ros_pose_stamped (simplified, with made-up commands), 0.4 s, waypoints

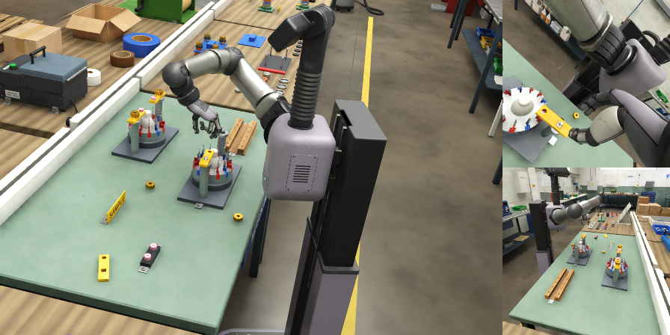R 292 -157 246, 1 -15 -99, -95 30 -5, 34, tips 12 16 105, 19 63 105, 5 62 105, -8 33 55. Base. Camera 372 1288 1000, -14 -85 -51, -99 9 11
pose: {position: {x: 0.2917, y: -0.1569, z: 0.2465}, orientation: {x: 0.588, y: -0.805, z: 0.062, w: 0.041}}
gripper: {position: 0.0343}
thumb: {thumb_x: 0.0124, thumb_y: 0.0158, thumb_z: 0.1047}
index: {index_x: 0.0195, index_y: 0.0630, index_z: 0.1054}
middle: {middle_x: 0.0055, middle_y: 0.0624, middle_z: 0.1050}
ring: {ring_x: -0.0085, ring_y: 0.0335, ring_z: 0.0550}
base: {forward: 0.0000, left: 0.0000, turn_left: 0.000}

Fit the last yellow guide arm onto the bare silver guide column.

pose: {position: {x: 0.3358, y: -0.1351, z: 0.2450}, orientation: {x: 0.416, y: -0.888, z: 0.184, w: 0.064}}
thumb: {thumb_x: 0.0123, thumb_y: 0.0159, thumb_z: 0.1047}
index: {index_x: 0.0194, index_y: 0.0630, index_z: 0.1054}
middle: {middle_x: 0.0054, middle_y: 0.0621, middle_z: 0.1050}
ring: {ring_x: -0.0085, ring_y: 0.0334, ring_z: 0.0544}
base: {forward: -0.0001, left: 0.0001, turn_left: 0.000}
